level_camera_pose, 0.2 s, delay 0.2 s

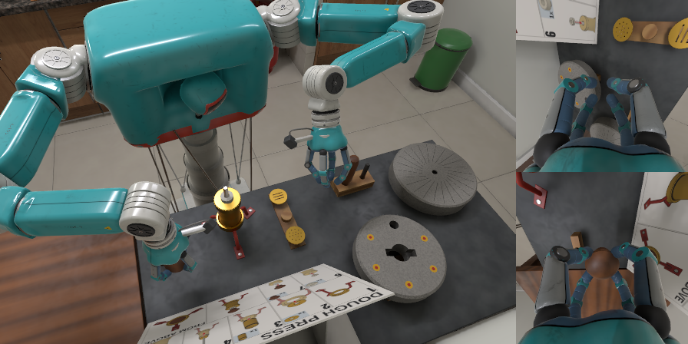R -174 657 251, 1 100 0, -46 0 -89, 39, tips 0 -26 122, 26 0 122, 0 27 122, -26 0 122. L 159 601 421, 12 84 -53, -91 31 29, 24, tips 0 19 123, 19 0 124, 0 -19 123, -18 0 123. Base. Camera 769, 0 81 59, 100 0 0
R456664313501600500454500411039t500500500i500500500m500500500r500500500 L540650355512584447409531529024t500500500i500500500m500500500r500500500 B500500500

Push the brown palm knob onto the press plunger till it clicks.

R468640327500600500454500411024t500526486i464500478m500464478r537500477
